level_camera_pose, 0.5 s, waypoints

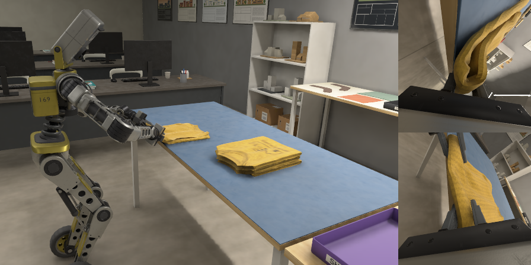R -194 615 1717, 19 42 89, 50 -82 28, 29. L -260 613 1837, 86 41 -30, 50 -82 28, 29. Base. Camera 646, 1 32 95, 100 -3 0
R451654679519542589550418528029 L435653709586541470550418528029 B500500500

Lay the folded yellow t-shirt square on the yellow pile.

R450655678519542589550418528010 L434655708585542469551419529010
